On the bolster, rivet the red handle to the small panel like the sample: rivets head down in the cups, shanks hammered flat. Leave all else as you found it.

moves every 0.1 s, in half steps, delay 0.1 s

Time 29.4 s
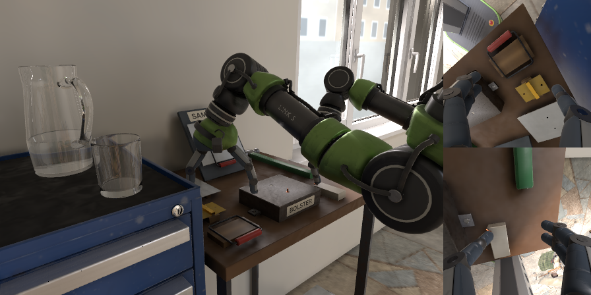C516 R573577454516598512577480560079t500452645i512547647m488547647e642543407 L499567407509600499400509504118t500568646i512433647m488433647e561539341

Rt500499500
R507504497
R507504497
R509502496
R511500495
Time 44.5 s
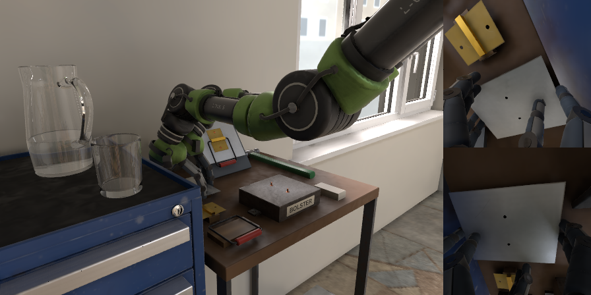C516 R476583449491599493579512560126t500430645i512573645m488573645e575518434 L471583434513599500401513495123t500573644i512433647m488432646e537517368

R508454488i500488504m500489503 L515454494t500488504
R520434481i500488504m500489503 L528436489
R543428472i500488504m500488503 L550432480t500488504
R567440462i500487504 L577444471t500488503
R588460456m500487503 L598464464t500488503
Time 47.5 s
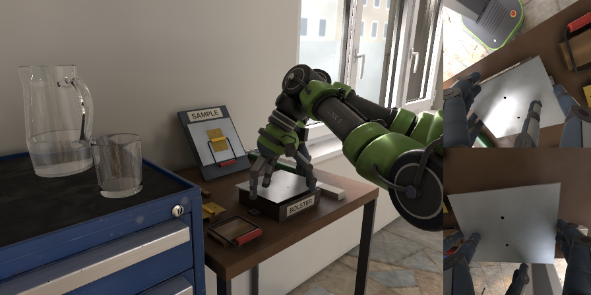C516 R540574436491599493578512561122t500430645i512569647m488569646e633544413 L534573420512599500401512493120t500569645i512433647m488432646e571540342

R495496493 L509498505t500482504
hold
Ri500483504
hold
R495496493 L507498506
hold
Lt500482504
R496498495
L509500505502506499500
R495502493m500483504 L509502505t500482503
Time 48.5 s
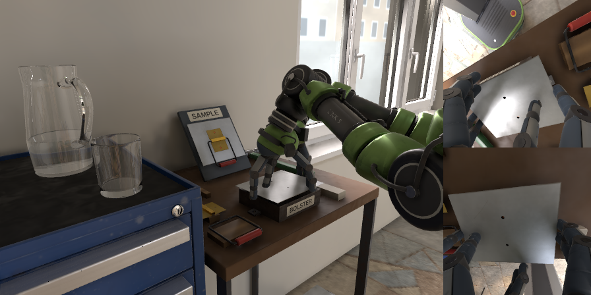C516 R540574436491599493578512561122t500430645i512569647m488569646e633544413 L534574420512599500401512493118t500568646i512433647m488432646e570540342

R495502493 L509504505
R495504493 L509506505
R495504493m500483504 L509506505
Lt500484503
Ri500482503
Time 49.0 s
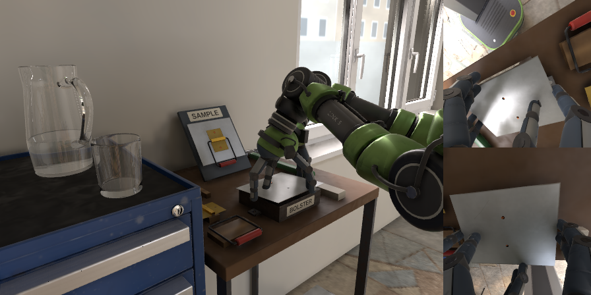C516 R540575436491599493578512561123t500430645i512569647m488569646e633544413 L534575420512599500401512493117t500567646i512433647m488432646e571540342

Lt500485503m500501501
R494500491498502501500
Rm500483504
Ri500482504
Lt500486504
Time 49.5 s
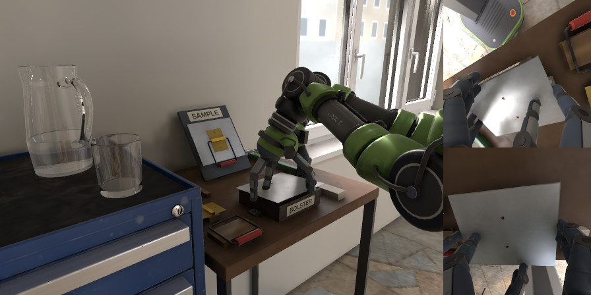C516 R540575436491599493579511560122t500430645i512569646m488569646e633544413 L534575420512599500401512493118t500567646i512433647m488432647e571540342

hold
R493496492
L508500503m500502500
Lt500485503
hold
L507500506m500499500
R495498493 L509502505
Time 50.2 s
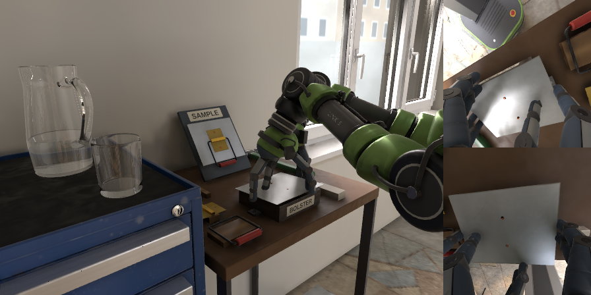C516 R540575436491599493579511560122t500430645i512568646m488569647e633544413 L534575420512599500401512493118t500569645i512433647m488434647e571540342

R495500493 L509502505
R495502493 Lt500484504
Ri500483504 L509502505
R495502493
Lt500483503
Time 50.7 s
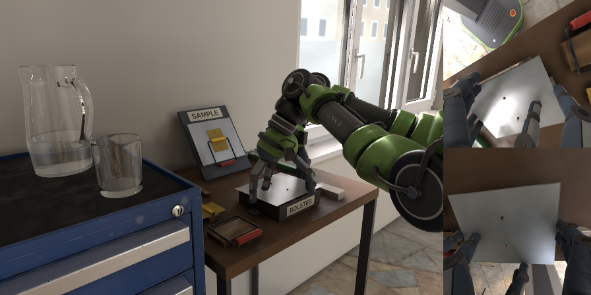C516 R540576436491599493579511560122t500430645i512568646m488568647e633544413 L534576420512599500401512493119t500569645i512433647m488432647e571540341

Ri500483504
hold
hold
L509500505t500483504
R495498493i500483504 L508500503
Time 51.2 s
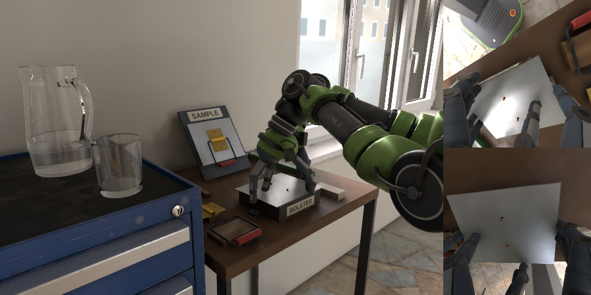C516 R540576436491599493579511560122t500430645i512568647m488569647e633544413 L534576420512599500401512493119t500569645i512433647m488432647e571540341

R498500494 L505500502
R501500497m500484503 L502500499
R507498501i500484504 L496500495
R511496506 L492500490
R511496506 L492498490t500487503
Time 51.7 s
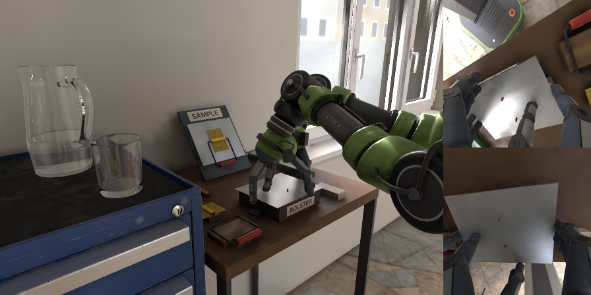C516 R541576437491599493579512560117t500430645i512564648m488564648e634544413 L533576419512599500401512494114t500564647i512433647m488432647e571540341

R508494503i500491502m500491502 L495496493t500491502
R504488500i500496500m500495501 L498490496t500496501
R504480498t500505500i500504498m500500499 L501482497t500502499i500504500m500504500
R501472497t500513500i500509497m500505498 L501472497t500507498i500512500m500512500
R500466500i500510497m500507498 L500466496t500508497
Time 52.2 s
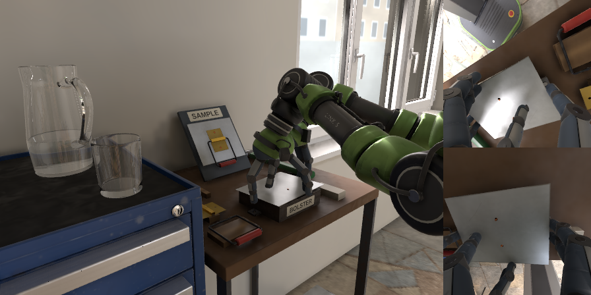C516 R542574438491599492579512560110t500432645i512559649m488559648e634544412 L532575418513599501401513495107t500559648i512435647m488434647e570540340

R491454510504500498500t500512500 L491468484i500511500m500511500
R483448528507500497500t500512500 L484472472500502500500t500504499i500511500m500512500
R483450565512500497500t500512500 L479476463501504502500i500512500m500512500
R496462601512500497500t500512500 L478480462502508504500t500501500i500511500m500512500
R520478628510498498500t500512500 L479486465503512507500i500512500m500512500
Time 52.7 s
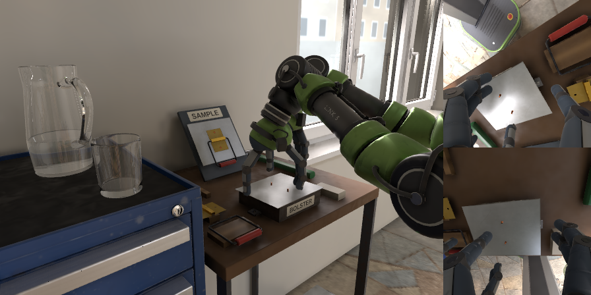C516 R539565445492600497579509561098t500452645i512568647m488565647e628543416 L529569414512599501401512497097t500567646i512453647m488453647e570541339

R545492637t500512500 L483492470502516510500i500512500m500512500
R565506638501500502500t500512500 L488496477503520514500i500512500m500512500
R573514637498500505500t500512500 L492498480504522516500i500512500m500512500
R571520637497500508500t500503499i500495501m500496500 L492500480506524515500i500512500m500512500
R561526639496502510500t500512497i500484503m500485502 L491500478506526515500i500513500m500512500
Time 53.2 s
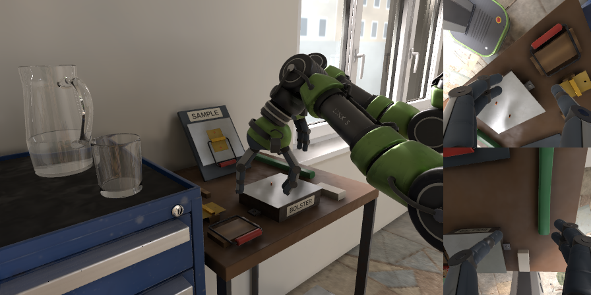C516 R550565474490599498578509562081t500469646i512568646m488565647e623542425 L526567409504600502401504510080t500567646i512469647m488469647e572542332

R538530642497504508500t500503500i500493500m500494500 L488500475506526515500t500495501i500502499m500502499
R511532644497504503500i500490499m500490499 L487500473504524516500t500482502i500508497m500508497
R473528641499504498500i500493498m500492498 L483502470506524515500t500493500i500504500m500504500
R438524629501504491500i500491499m500491499 L483502468506524515500t500491499i500504501m500503501
R407518605505502485500i500489500m500488500 L482502466507524517500t500493498m500502501
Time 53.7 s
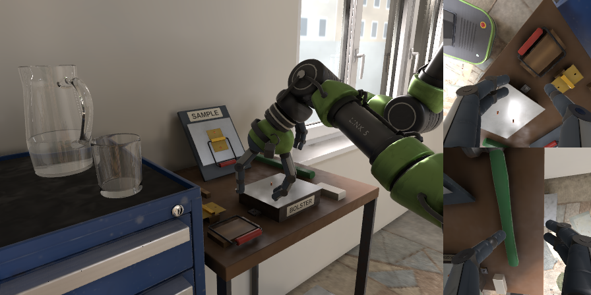C516 R553572505487599495579514559062t500472645i512553647m488551646e618536442 L522568403494600506404492528058t500556647i512480646m488480646e576543322

R387512578508500482500i500488500m500487500 L484502466507524517500t500491499
R390512547510498481500i500488500m500488500 L485502467507524517500t500489500m500501500
R408514523508498484500i500488500m500488500 L485502469506524515500t500488500
R440512507507498491500i500488500m500488500 L487500473506524515500t500488500
Ri500488500m500495500 L490500476506524515500t500488500
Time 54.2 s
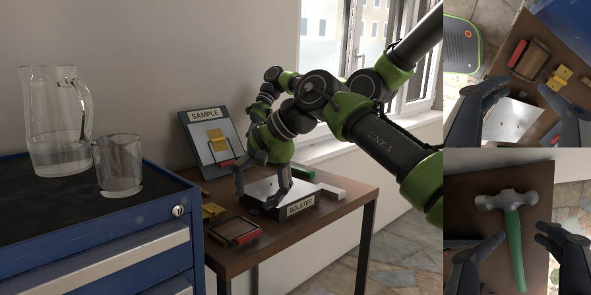C516 R533576520499600498580502560046t500472645i512537647m488534647e600521461 L518568397484598513413480545044t500542646i512481647m488481646e582543311

Ri500495500m500495500 L491502478505524517500t500488500
Ri500495500m500497500 L492504480504524516500t500488500
R501498497502500499500t500510497i500494498m500492498 L488508477505522513500t500488500
Rt500501500i500497500m500498500 L485514474505518511500t500492498i500507498m500507498
Rt500499500 L484524472504514509500t500482493i500516494m500516495
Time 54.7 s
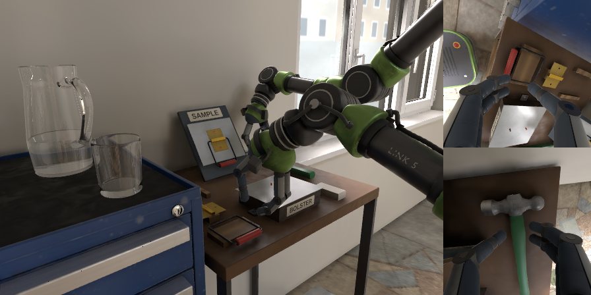C516 R531576520500600500580500560033t500476644i512526646m488525646e598519462 L516569393477595519424470558026t500525646i512481647m488481646e588542302

L487530473503510507500t500498500i500501500m500501500
L489536479t500490497i500505498m500505498
L493538483t500505504i500491503m500491503
L495530489
Li500493502
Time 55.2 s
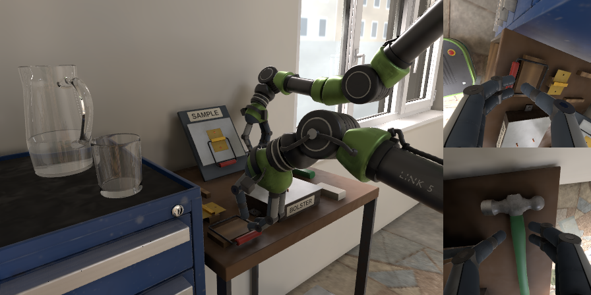C516 R531576520500600500580500560036t500473645i512526647m488526646e598519462 L513576389474594522429466562012t500516644i512486645m488486645e593540298

hold
Lt500501500
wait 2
L502508499
L504518498500502500500
L504526498
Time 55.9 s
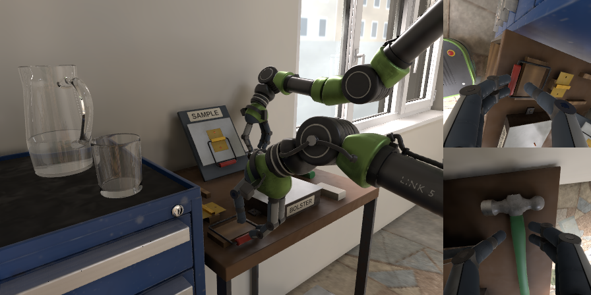C516 R531576520500600500580500560036t500473645i512526647m488526646e598519462 L513578388474594522429466562021t500520646i512481647m488482647e594540298

L503526497
L501522497
L501518497
hold
L502506499
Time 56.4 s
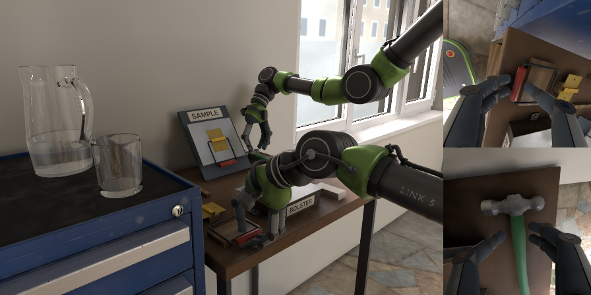C516 R531576520500600500580500560036t500473645i512526647m488526646e598519462 L513583388474594522430466562021t500520646i512481647m488482647e594540297

hold
hold
hold
L501500497t500496500i500504500m500504500
Lt500495500i500505500m500505500
Lt500495500m500505500
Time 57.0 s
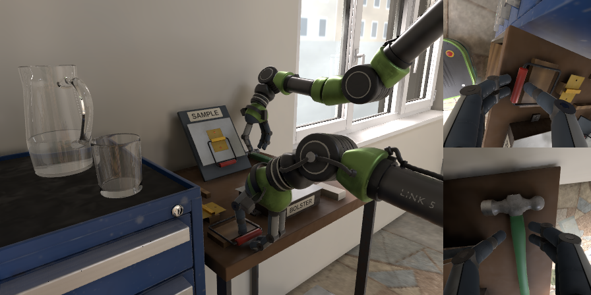C516 R531577520500600500580500560036t500473645i512526647m488526646e598519462 L513584388474594522430466562018t500518646i512483647m488483647e594540297

Lt500499500i500501500m500501500
Lt500489495i500507497m500508496
Lt500479489i500515493m500516492
Lt500476487i500517492m500519491
Lt500479489i500516492
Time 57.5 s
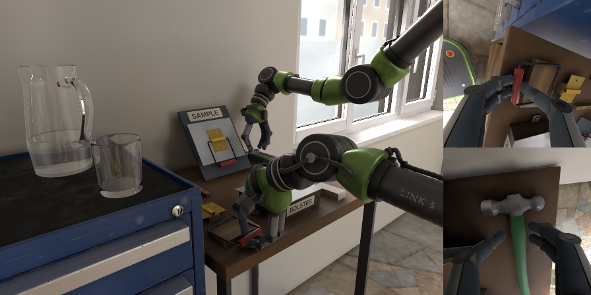C516 R531577520500600500580500560036t500473645i512526647m488526646e598519462 L513584388474594522430466562008t500512644i512488645m488487645e594540297

Lt500477488i500520491m500521491
Lt500476487i500521490m500522490
Lm500523489
Li500521490
hold
Lm500522490
hold
L502484499
L502458499
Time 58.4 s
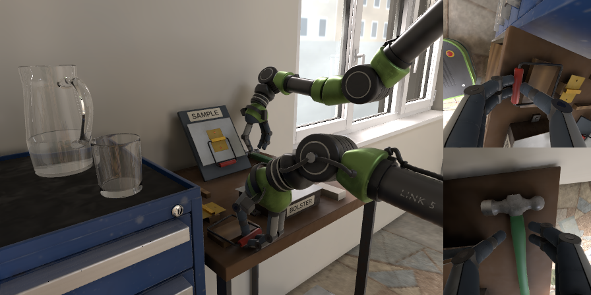C516 R531577520500600500580500560036t500473645i512526647m488526646e598519462 L513584388474594522430466562007t500512643i512488645m488487646e594540297

L512436508500502500500t500477488i500520490m500521490
L534424525500504500500
L561436544500508500500
L584460563500512500500
L599484574500516500500
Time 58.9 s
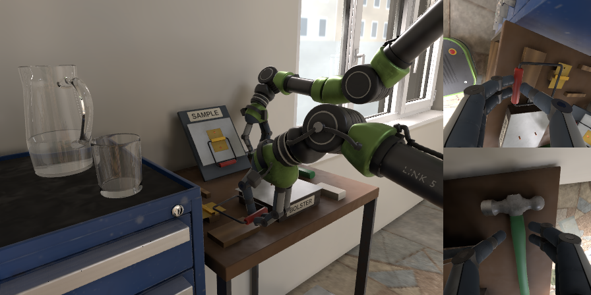C516 R531576520500600500580500560036t500473645i512526647m488526646e598519462 L518572392475594523431466564007t500512643i512488645m488487646e592540297

L606498580502516499500
L605502578502518499500
L601504578502518499500
L587510566500516500500
L567522548t500478489
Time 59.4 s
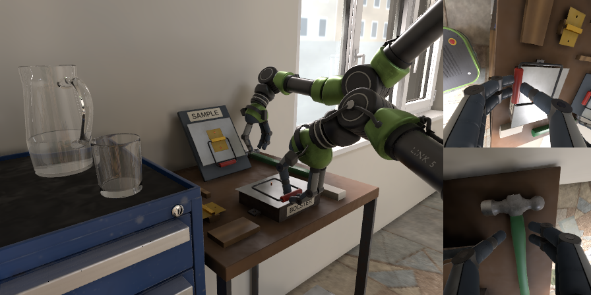C516 R531577520500600500580500560036t500473645i512526647m488526646e598519462 L539571409477594526439466572007t500512643i512488645m488487646e583542299

L542524528
L522516512501502497500
hold
hold
hold
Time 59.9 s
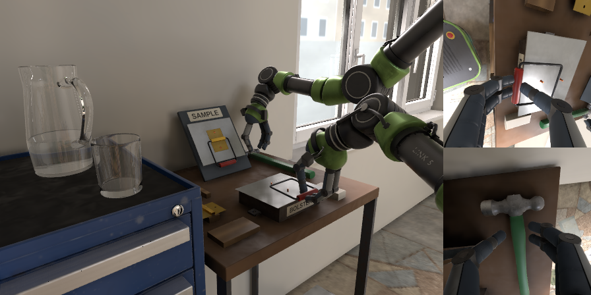C516 R531577520500600500580500560036t500473645i512526647m488526646e598519462 L549575416479594527442466574007t500512643i512488645m488487646e580543303

hold
hold
L497504499500504500500
L496508502500506500500
L497510499
L499508498t500484493i500516493m500516493
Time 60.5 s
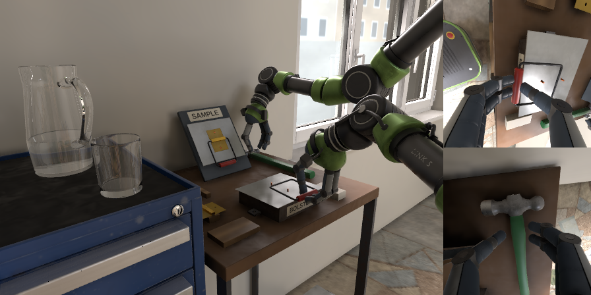C516 R531577520500600500580500560036t500473645i512526647m488526646e598519462 L548575416480594527443466575007t500512643i512488645m488487646e580542303

Lt500494498i500505498m500506498
L501502497t500501500i500499500m500499500
Lt500502500i500498500m500498500
Lt500503500i500497500m500497500
Lt500503500i500496500m500496500
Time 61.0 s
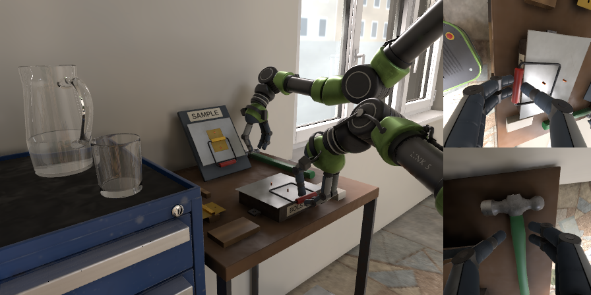C516 R531577520500600500580500560036t500473645i512526647m488526646e598519462 L548577416480594527444466576012t500515644i512486645m488485646e580542303

Lt500507500i500493500m500493500
Lt500507501i500494501
Li500495501
Li500497501
Lm500499501
hold
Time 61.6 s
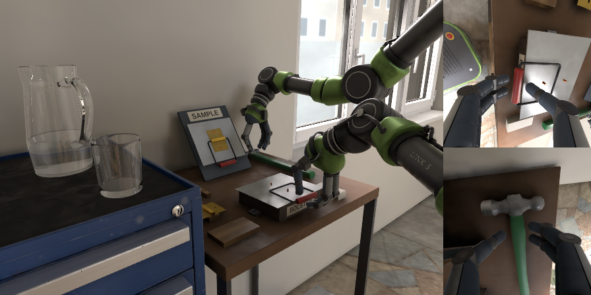C516 R531577520500600500580500560036t500473645i512526647m488526646e598519462 L548577416480594527444466576027t500523645i512478646m488478646e580542303

hold
Lt500501500
hold
L500494500
L499488498
L493466499
L482448499t500504500i500495500m500495499
L468446500501488497500t500513500i500487500m500487499
L457460500500472494500t500521500i500479500m500479500
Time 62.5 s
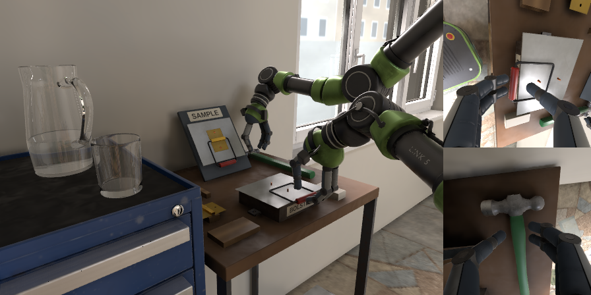C516 R531577520500600500580500560036t500473645i512526647m488526646e598519462 L547572416480594527444466576029t500524645i512478646m488477647e580543304

L442476502498456490500t500524500i500476500m500476500
L434488501497444486500m500482500
L423494501498438486500
L416498502498434484500
L410500502498432484500i500498500
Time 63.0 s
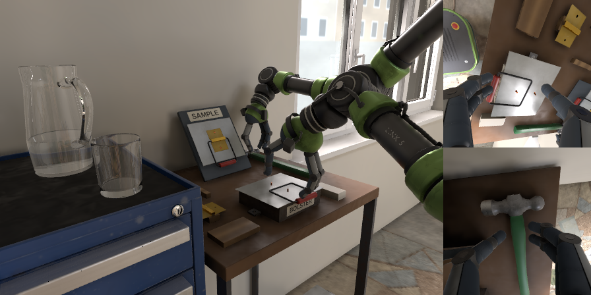C516 R531577520500600500580500560036t500473645i512526647m488526646e598519462 L534567417480596520421472555081t500550645i512452647m488452647e579544315

L406500502498430484500
L403502501498430484500
L403500501498430484500
L406500502496432484500
L410500502496432484500
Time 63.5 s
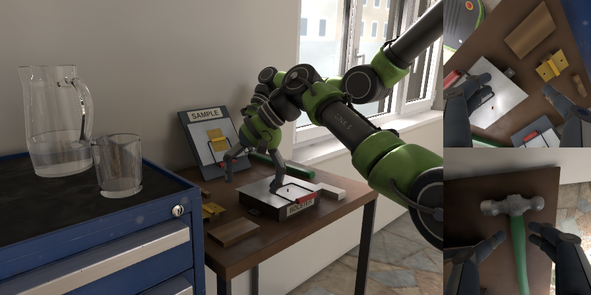C516 R531577520500600500580500560036t500473645i512526647m488526646e598519462 L514568417486599509402485509084t500551645i512450647m488450646e571542334

L416502502496432484500
L425504500498434484500
L433512499498438486500
L441522498497444488500
L454538497498454490500
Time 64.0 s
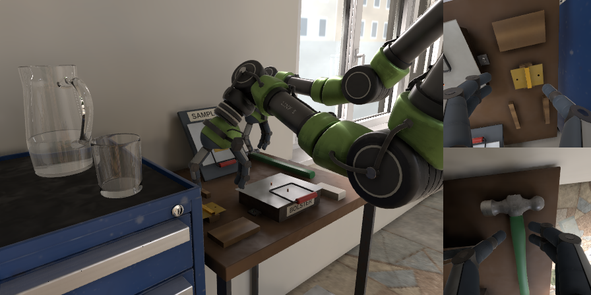C516 R531577520500600500580500560036t500473645i512526647m488526646e598519462 L497569418496600502408497460084t500551645i512450647m488450646e558535351

L469548498499464492500
L483540496500478494500
hold
hold
hold
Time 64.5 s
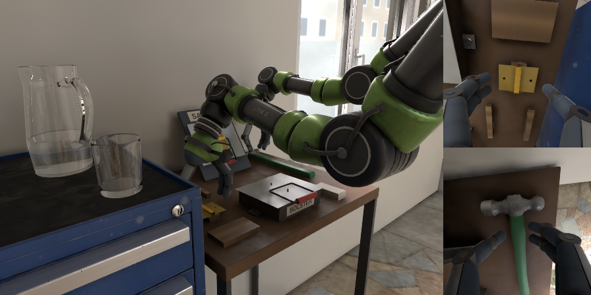C516 R531577520500600500580500560036t500473645i512526647m488526646e598519462 L490577418501600500421501439084t500551645i512450647m488450646e552531357

hold
L501510497
L501520497
L503528497
L503528497
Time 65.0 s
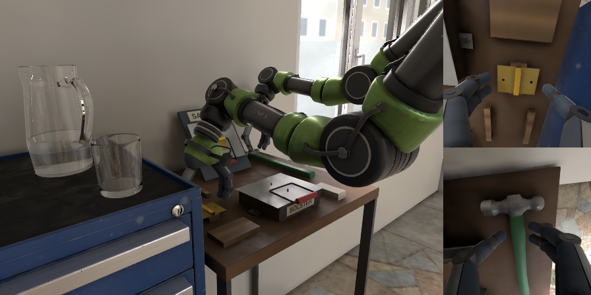C516 R531577520500600500580500560036t500473645i512526647m488526646e598519462 L490579418501600501421501439084t500551645i512450647m488450646e552531357

L501524497
L501518497
L501512497
hold
hold
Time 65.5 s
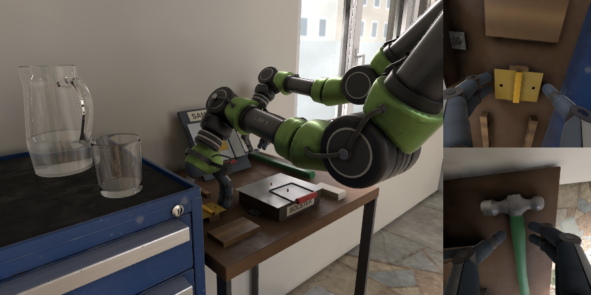C516 R531577520500600500580500560036t500473645i512526647m488526646e598519462 L490584418501600501421501439084t500551645i512450647m488450646e552531356

hold
Lt500494500i500505500m500505500
hold
Lm500505500
Lt500498500i500501500m500501500
Lt500495500i500503500m500504500
Li500504500
Lt500495500m500505500
Lt500495500i500504500
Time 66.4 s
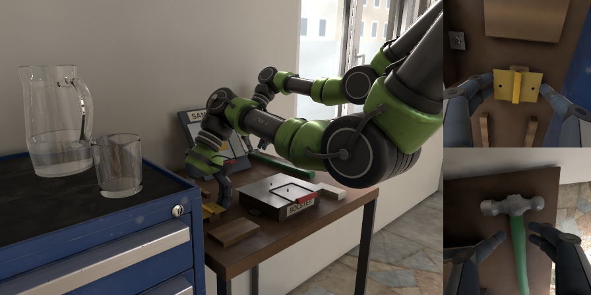C516 R531577520500600500580500560036t500473645i512526647m488526646e598519462 L490584418501600501421501439072t500545645i512455647m488455646e552531356

Li500504500
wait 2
L501478497500506500500
L501452497500514500500
L513424499501524502500
L524412501500534500500
L538432502500550500500
L546460503500564500500
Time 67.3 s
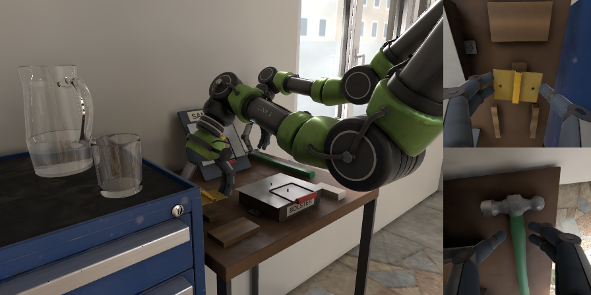C516 R531577520500600500580500560036t500473645i512526647m488526646e598519462 L492574418501600501414501449072t500545645i512455647m488455646e554532355

L557486503500574500500
L567496505500578500500
L573502505500580500500
L574502507500580500500
L567502505500580500500
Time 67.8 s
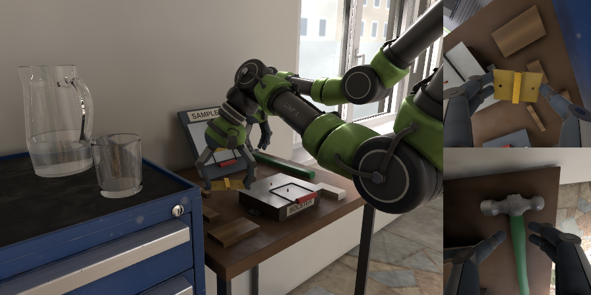C516 R531577520500600500580500560036t500473645i512526647m488526646e598519462 L504569420501600499400501500072t500545645i512455647m488455646e562537347

L561502506502578499500
L562504509502576499500
L567506516502574499500
L563510522502564499500
L552510522500550500500
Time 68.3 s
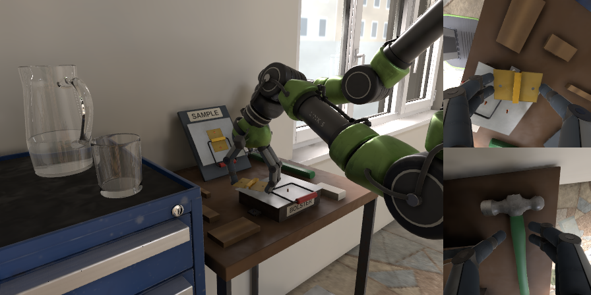C516 R531577520500600500580500560036t500473645i512526647m488526646e598519462 L518570422501600499416501555072t500545645i512455647m488455646e568541338

L535506516500530500500
hold
hold
L501500497501500497500
hold
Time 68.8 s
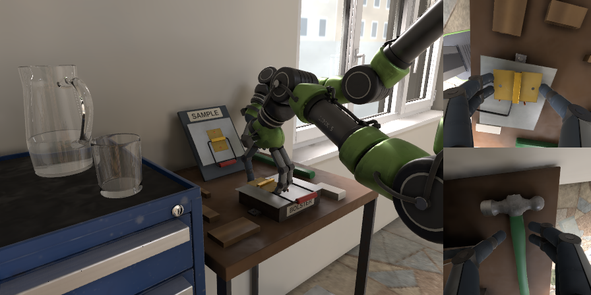C516 R531577520500600500580500560036t500473645i512526647m488526646e598519462 L525571425500600499431501572072t500545645i512455647m488455646e570541337

hold
hold
L511502506500504500500
L521504515500508500500
L533506523500512500500
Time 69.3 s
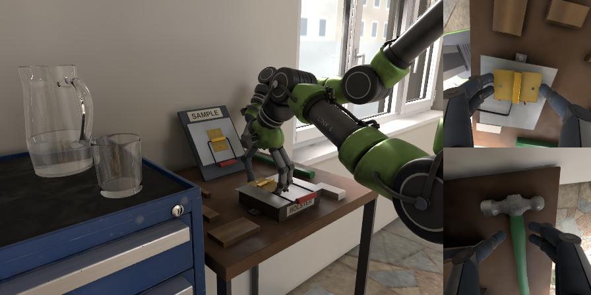C516 R531577520500600500580500560036t500473645i512526647m488526646e598519462 L526572426501600499431502573072t500545645i512455647m488455646e570541337

L537508526500512500500
L536508524501512502500
L532508521503510501500
L524506516502508499500
L517506510
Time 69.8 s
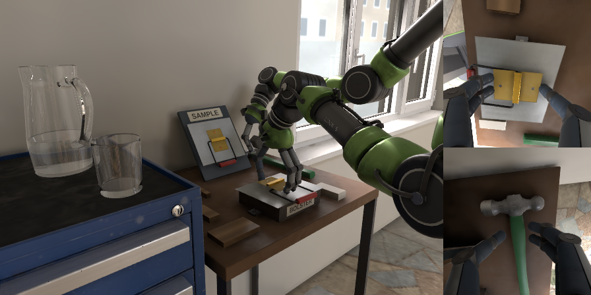C516 R531577520500600500580500560036t500473645i512526647m488526646e598519462 L533574431500600499438501578072t500545645i512455647m488455646e571541339

hold
L504502500500500500500t500497500i500503500m500503500
Lt500499500i500501500m500501500
Lt500501500i500499500m500499500
Lt500502500i500498500m500498500
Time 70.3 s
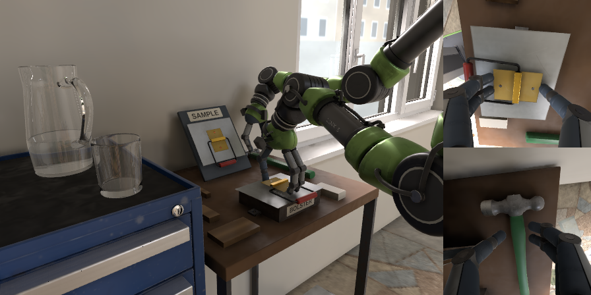C516 R531577520500600500580500560036t500473645i512526647m488526646e598519462 L535575433501600499439502579073t500545645i512455647m488455646e571541340

Lt500503500i500496500m500496500
Lt500503500i500496500
Lt500504500i500498500
Lm500499500
hold
hold
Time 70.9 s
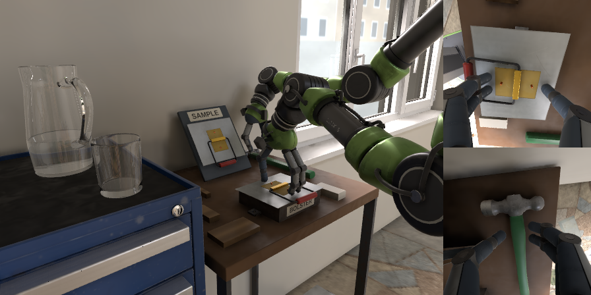C516 R531577520500600500580500560036t500473645i512526647m488526646e598519462 L535575433501600499439502579082t500550645i512451647m488451647e571541340

R499510498 L500468496
R499524498 L494438491500498500500
R501534497 L479408480501490502500
R501534497 L460398465501478502500t500495500i500504500m500504500
R502530499 L440400449501464502500t500488500i500512500m500512500
R501522497 L429408436500454500500t500488500m500512500
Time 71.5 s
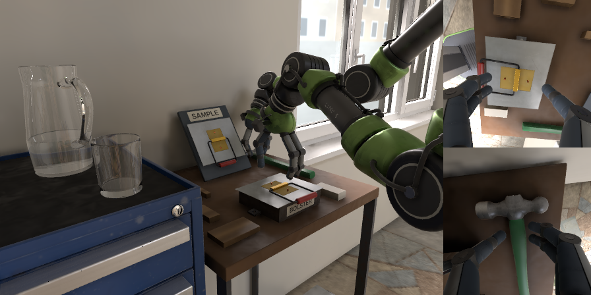C516 R531582520500600500580500560036t500473645i512526647m488526646e597518462 L532562430500600499435501576081t500550645i512451647m488451647e570540342

R501514497 L431426437500456500500t500488500i500512500m500512500
R501508497t500503500i500496500m500496500 L442442448500464500500t500488500i500512500m500512500
Rt500510500i500489500m500489500 L463464468501476502500t500497500i500502500m500502500
Rt500507499i500494499m500494499 Lt500486497i500511498m500511498
Rt500501500i500498500m500498500 Lt500495500i500505500m500505500
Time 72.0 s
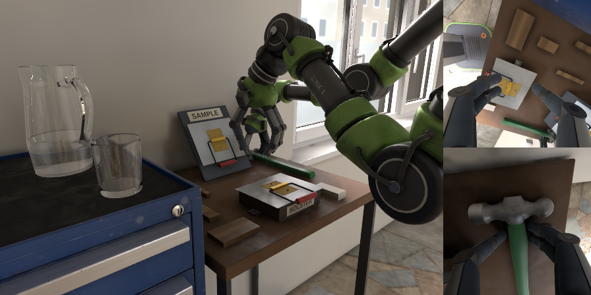C516 R531585520500600500580500560031t500476645i512523647m488523647e597518462 L519547419500600500416500555048t500533645i512467647m488468647e565539345

Rt500503499i500497499m500496499 L500498496t500488497i500510498m500510498
Rt500516494i500488496m500487496 Lt500501502i500501501m500501501
Rt500527488i500479492m500478492 Lt500502501
Rt500531484i500476489m500475489 Li500498501
Rt500529485i500476490
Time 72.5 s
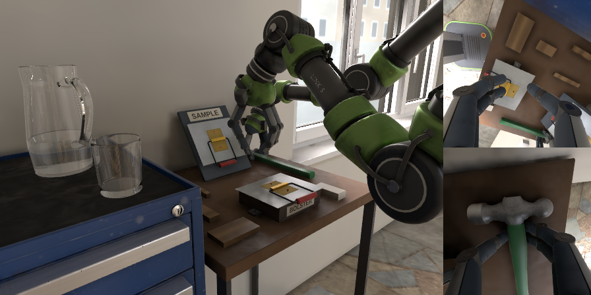C516 R531585520500600500580500560022t500480644i512518646m488520646e597518462 L518546419500600500415500553035t500526645i512474646m488474646e565539345

hold
Rm500475490
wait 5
R500496496
hold
hold
R510472498501494502500
R524446501502486504500
R557420507510470509500
